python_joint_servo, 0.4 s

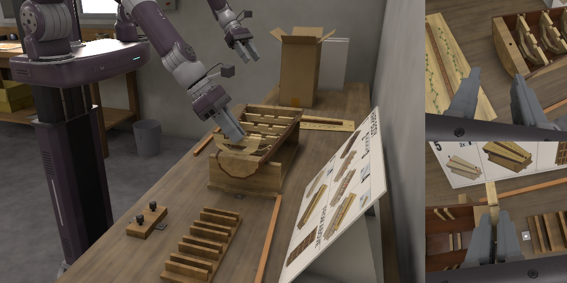R joints 2 25 65 51 -94 -4 -91, 626 -193 191, 63 4 -78, 8 -100 0, 10. L joints 43 11 49 91 83 42 40, 461 355 268, 65 -31 -69, -43 -90 0, 40. Torso joints 839. Base. Camera 920 -926 516, -40 82 -40, 90 43 -2
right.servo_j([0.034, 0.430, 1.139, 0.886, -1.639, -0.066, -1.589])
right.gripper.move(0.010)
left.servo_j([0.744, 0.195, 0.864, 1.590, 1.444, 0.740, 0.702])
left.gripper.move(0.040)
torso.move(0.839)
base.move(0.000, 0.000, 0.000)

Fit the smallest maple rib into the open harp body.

right.servo_j([-0.183, 0.442, 1.197, 0.818, -1.554, 0.066, -1.508])
right.gripper.move(0.000)
